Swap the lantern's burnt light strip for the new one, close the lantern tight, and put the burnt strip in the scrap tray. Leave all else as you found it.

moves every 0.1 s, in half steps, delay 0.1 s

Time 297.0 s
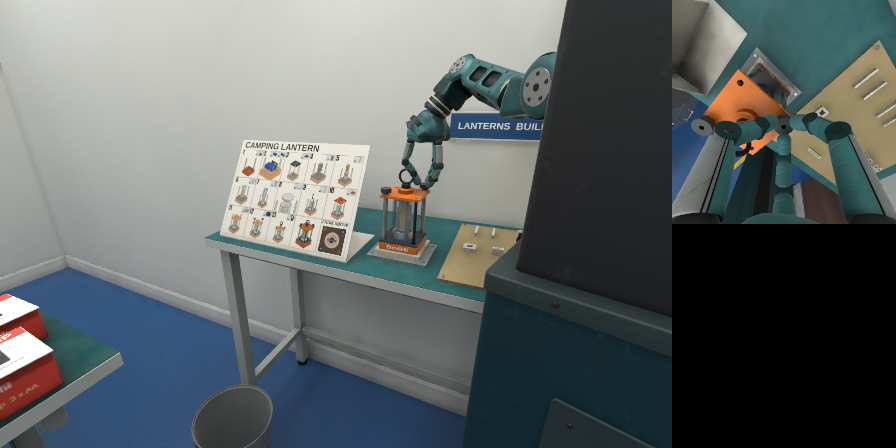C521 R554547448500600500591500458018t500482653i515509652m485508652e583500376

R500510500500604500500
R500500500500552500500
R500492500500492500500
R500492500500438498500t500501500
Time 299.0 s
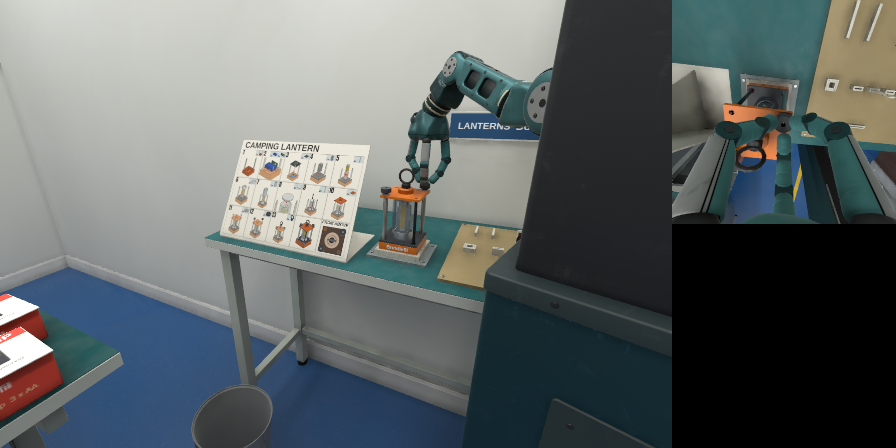C521 R554546448500600500562500422017t500483653i514508653m485509653e581503372

R500500500498424500500t500492500i507504500m494504500
R501500504500410500500i507504500m493504500
R502500502500416502500
R500498502500448502500
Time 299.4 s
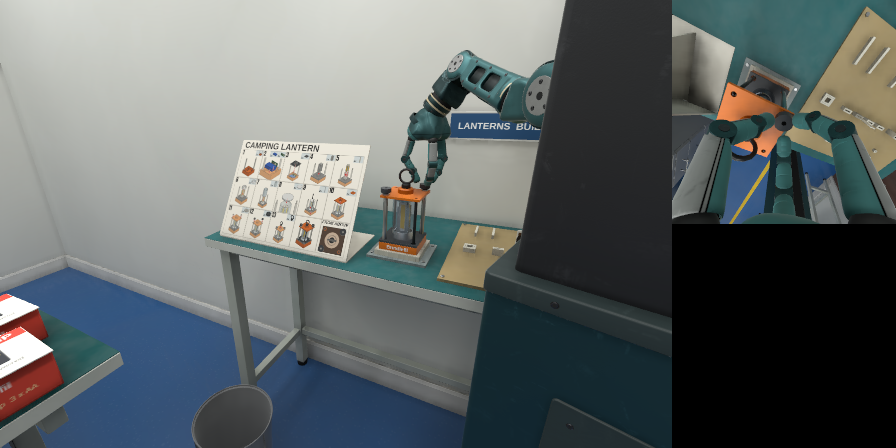C521 R554546448500600500593500463030t500476653i520512653m480512653e583498379

R500500500500478500500
R500510498500486500500
R500518500500480500500
R500518500500484500500
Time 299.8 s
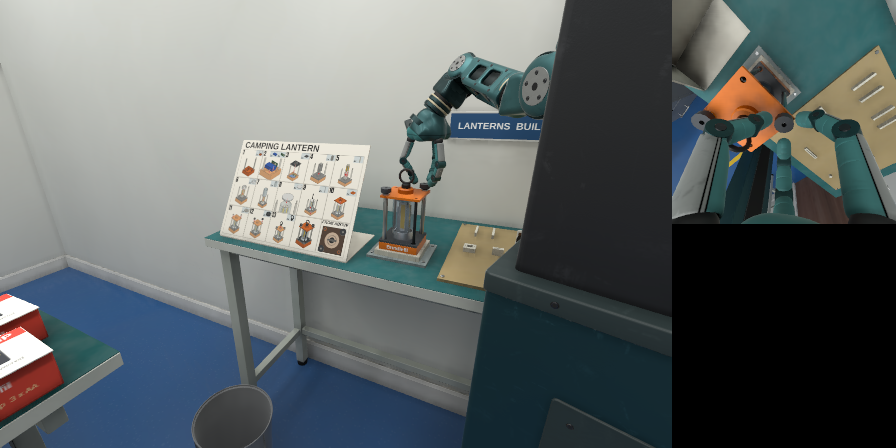C521 R554547448500600500599500484033t500475653i521512653m478513653e583496381

R502512500500492500500
R502506500
hold
hold
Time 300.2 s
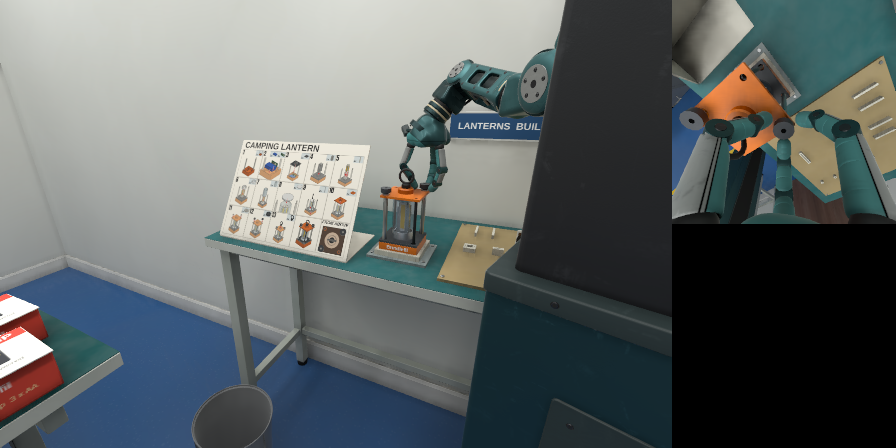C521 R554550448500600500599500490033t500475653i521512653m478513653e583496382

Rt500504500i497498500m503498500
Rt500510500i492495500m508495500
Rt500506499i496498499m504497499
Rt500505498i493496497m507496497
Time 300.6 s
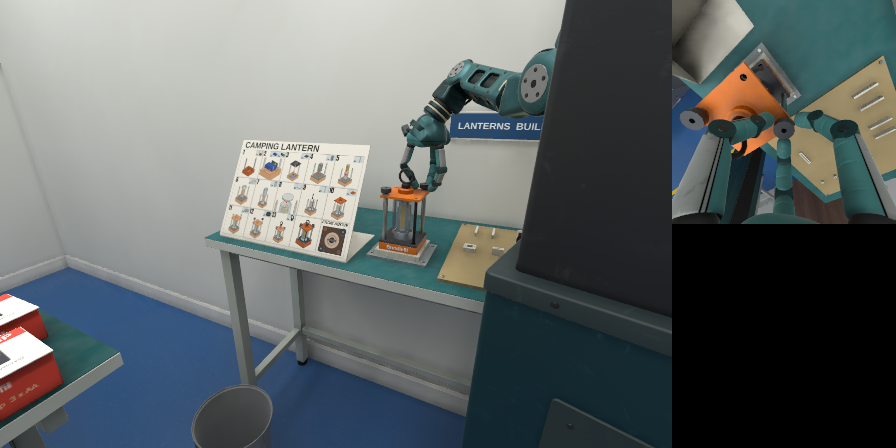C521 R554550448500600500599500490024t500480653i518510653m482510653e583496382

Rt500509495i488493493m512493493
Rt500514493i483490490m517490490
R500500500500504500500
R500498500500534500500
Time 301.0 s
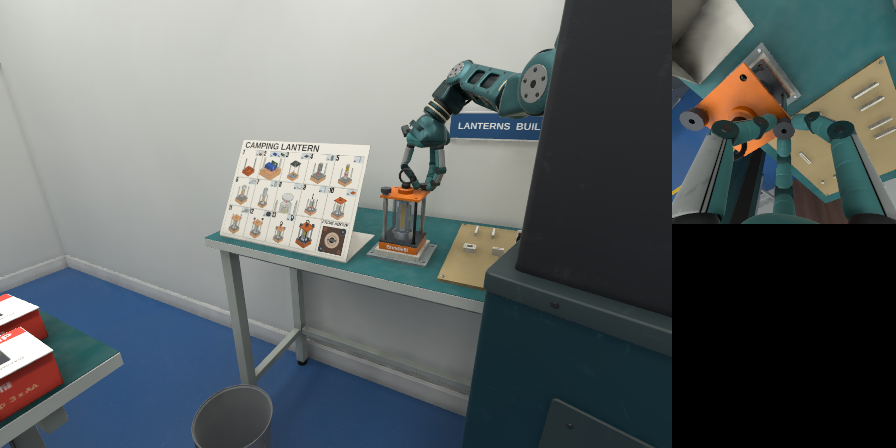C521 R554550448500600500599500489021t500482652i516509652m484509652e583496382

R500498500500568500500
R500498498500584500500
R500498498502586500500
R500498500502586500500
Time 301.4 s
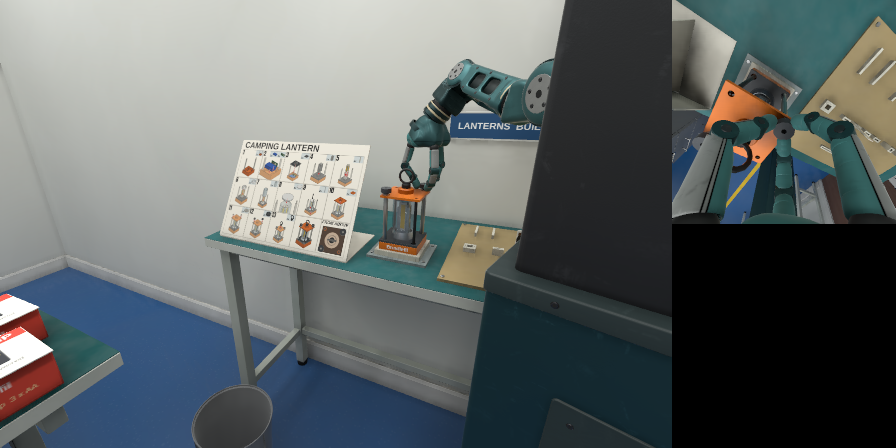C521 R554550448500600499583500444020t500482652i516509651m484509652e582502374

R500498500500580500500
R498498500500550500500
R498498500500520500500
hold
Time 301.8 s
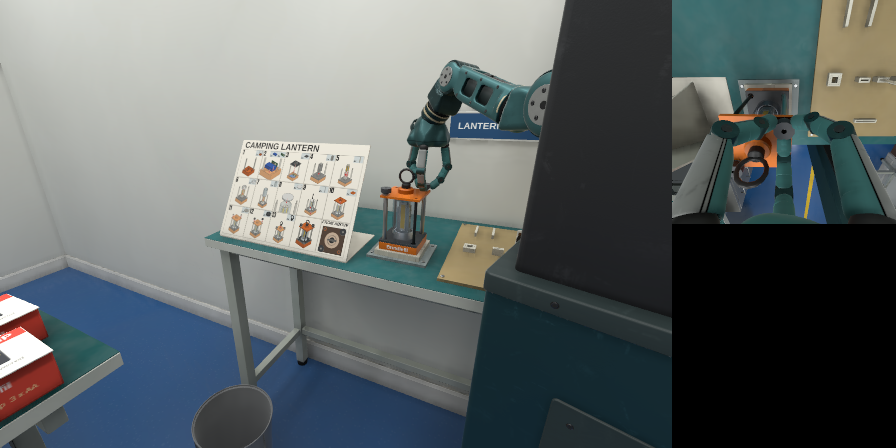C521 R554550448500600500550500413020t500482652i516509651m484509651e581503370

R500498500
hold
hold
hold
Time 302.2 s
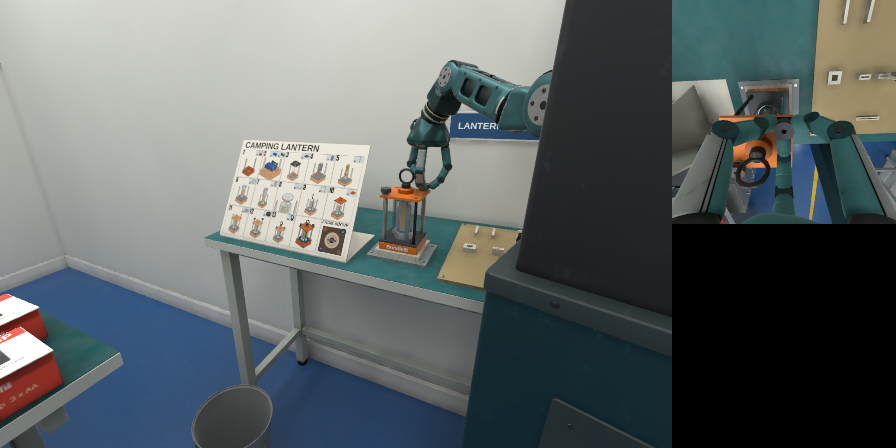C521 R554550448500600500549500413020t500482652i516509651m484509651e581503371

hold
hold
Rt500506497i492495496m508495496
Rt500501500i499500500m501500500
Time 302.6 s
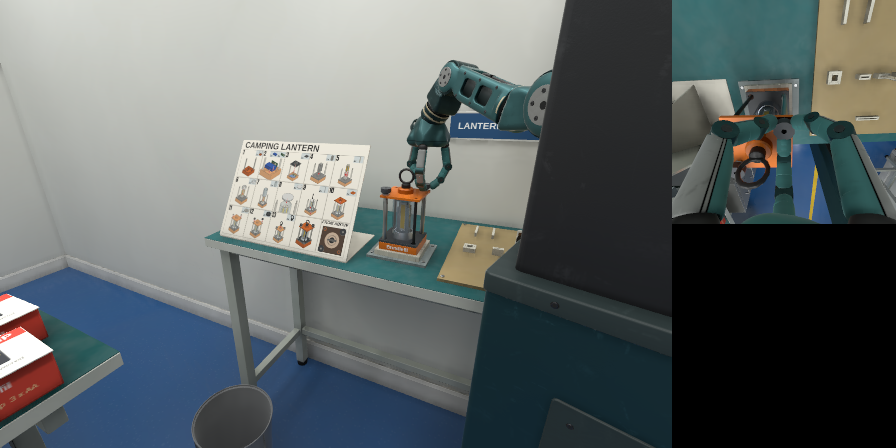C521 R554550448500600500549500413020t500482652i516509651m484509651e581503371

Rt500499500i501500500m499500500
R500496500t500498500i501501500m499501500
R500488498t500498499i501501499m499501499
R500478498t500497499i502501499m498501499
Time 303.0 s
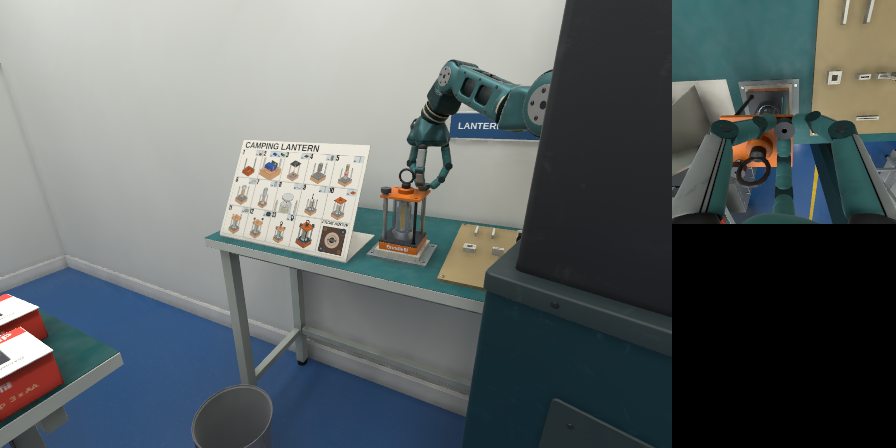C521 R554549448500600500549500413024t500480652i518510652m482510652e581503371

R500472498t500498500
R500470500t500498501i502501501m498501501
R500480500t500498501
Ri501501501m499501501
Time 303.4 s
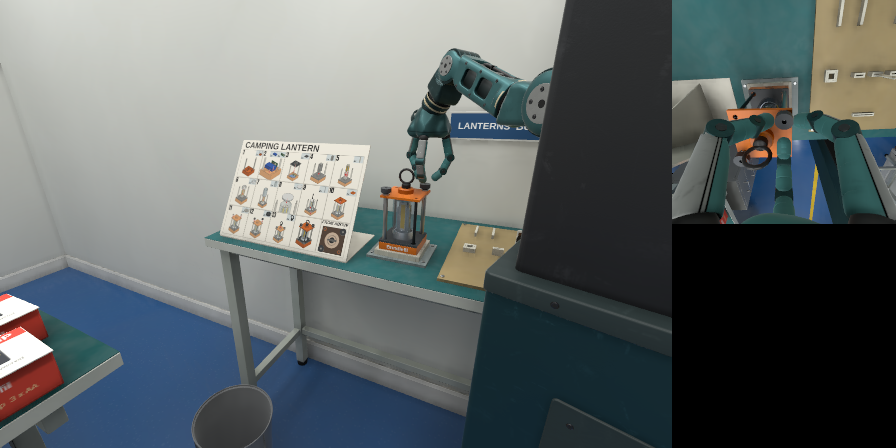C521 R554543448500600500549500413029t500477652i520511652m480512652e580503372

hold
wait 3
R500502500
hold
hold
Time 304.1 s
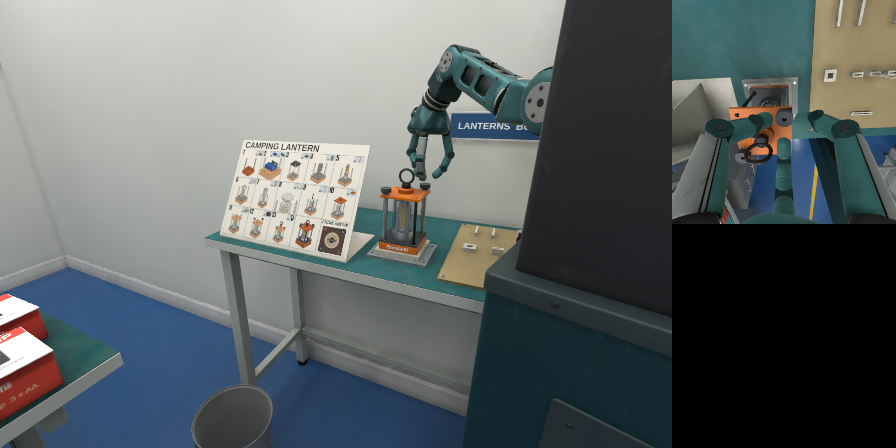C521 R554543448500600500549500413031t500476652i520512652m480512652e580503372

hold
R519500493500492500500t500505500i496498500m505497500
R541498487500484500500t500511500i491495500m509495500
R565498479500474500500t500503499i497498499m503498499
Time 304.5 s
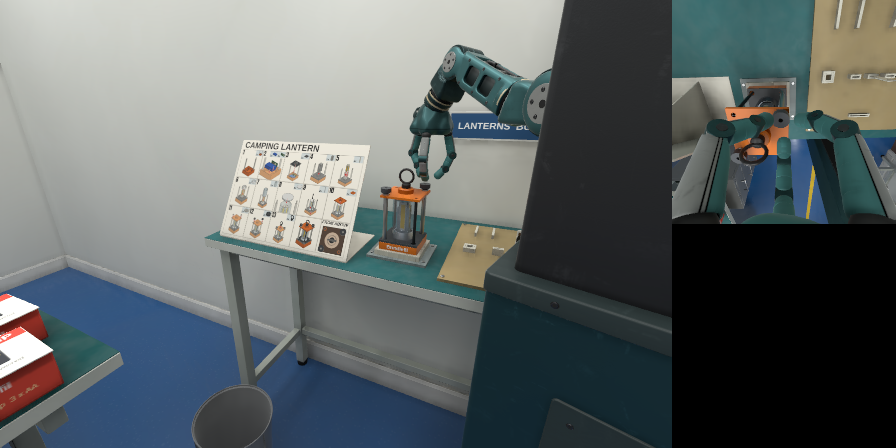C521 R558543447500600500554500416022t500481653i517510652m483510653e583504371

R582500474500468500500t500507497i490494496m509495496
R591506469500464500500t500504500i497498500m503498500
R589512469500464500500t500502501
R587526467500464500500t500501502i500500502m501500502
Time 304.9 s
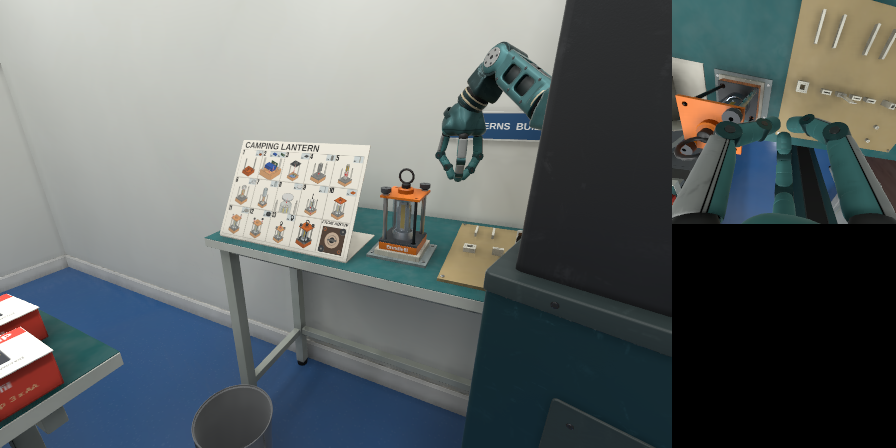C521 R576544441500600500573500432010t500487652i511507652m488507652e591507366

R587536467500462498500t500503499i495497498m505497498
R587544467498462498500t500501500i499499500m501499500
R585548466498464500500
R581552468498464500500
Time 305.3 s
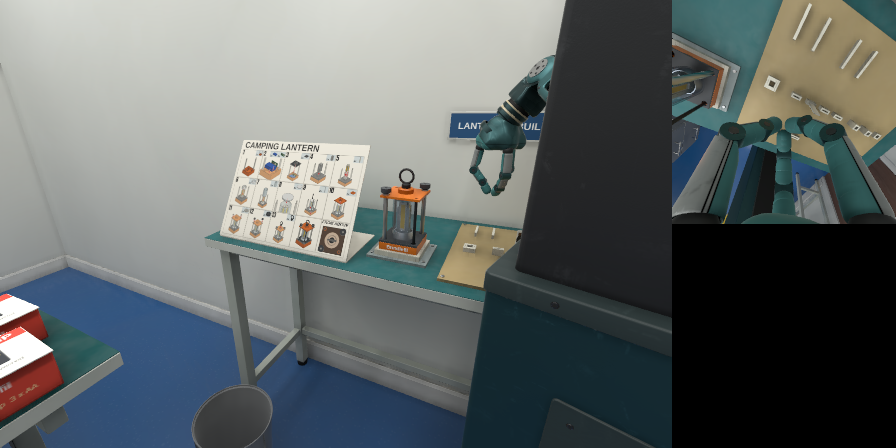C521 R595553433500600500589500455006t500488652i510506652m490506652e599508362

R572552472500466500500
R548552482500474500500
R522548492500486498500
R507532497500494498500
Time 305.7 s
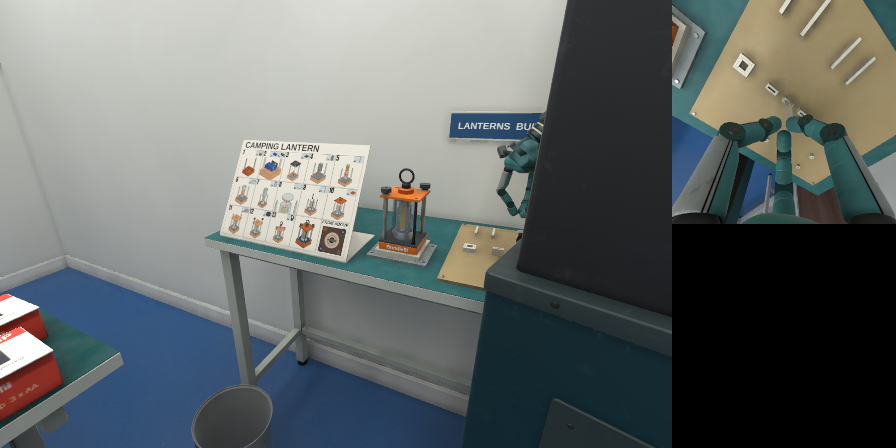C521 R606564429500600500596500472007t500487652i510506652m490506652e603508361

R500516498
R500506500
hold
hold
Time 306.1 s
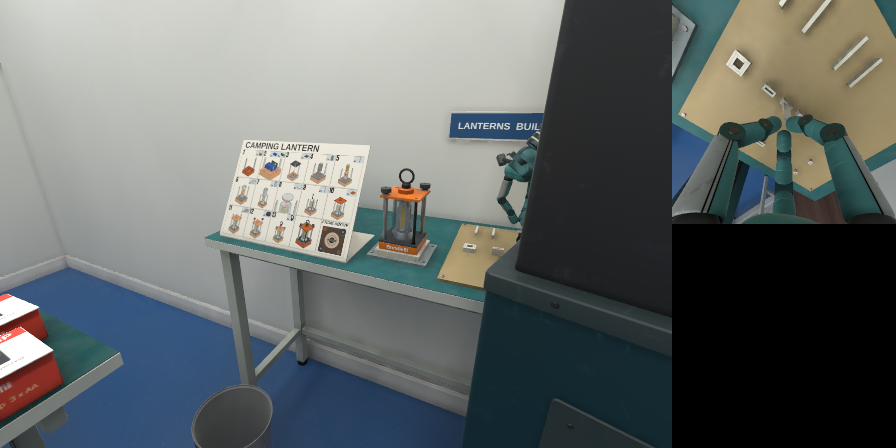C521 R606567429500600500596500473007t500487652i510506652m490506652e603508361

hold
R500520500
R498538500
R498534500500498500500
